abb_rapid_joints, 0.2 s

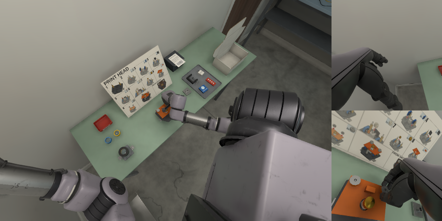R joints -23 16 103 -14 -55 54, 336 -412 932, -1 1 -100, 78 -63 -1, 13, tips 14 31 124, 22 60 126, 5 58 125, -12 41 58, -27 39 53. L joints 49 -22 96 -23 -107 -2, 606 140 1349, 0 0 -100, -100 0 0, 96, tips 15 12 123, 26 -105 124, 5 -106 125, -16 -106 122, -40 -102 103. Torso joints 756. Base. Head -66 68. Camera 183 -52 1764, 15 -34 -93, -92 -40 0
T_ROB_R: MoveAbsJ [-22.8,15.9,103.0,-14.2,-54.8,54.4], vmax, fine, tool0;
T_ROB_R: g_MoveTo 13.4;
T_ROB_R: Set_thumb [14.0,30.6,124.0];
T_ROB_R: Set_index [21.6,59.7,125.7];
T_ROB_R: Set_middle [5.0,58.4,124.7];
T_ROB_R: Set_ring [-11.5,40.8,57.8];
T_ROB_R: Set_little [-27.4,38.5,53.0];
T_ROB_L: MoveAbsJ [48.8,-22.2,95.7,-22.7,-107.0,-2.2], vmax, fine, tool0;
T_ROB_L: g_MoveTo 96.0;
T_ROB_L: Set_thumb [15.0,12.0,123.1];
T_ROB_L: Set_index [25.9,-105.4,124.4];
T_ROB_L: Set_middle [5.0,-106.2,125.3];
T_ROB_L: Set_ring [-16.1,-106.4,121.7];
T_ROB_L: Set_little [-39.7,-102.0,103.2];
Set_torso [756.3];
Set_base [0.0,0.0,0.0];
Set_head [-66.4,67.9];

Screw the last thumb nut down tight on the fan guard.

T_ROB_R: MoveAbsJ [-16.1,8.6,98.2,-27.7,-70.9,76.9], vmax, fine, tool0;
T_ROB_R: g_MoveTo 0.0;
T_ROB_R: Set_thumb [16.8,46.3,119.1];
T_ROB_R: Set_index [20.6,48.8,121.8];
T_ROB_R: Set_middle [5.0,51.9,121.8];
T_ROB_R: Set_ring [-11.4,41.0,57.4];
T_ROB_R: Set_little [-27.2,39.0,51.6];
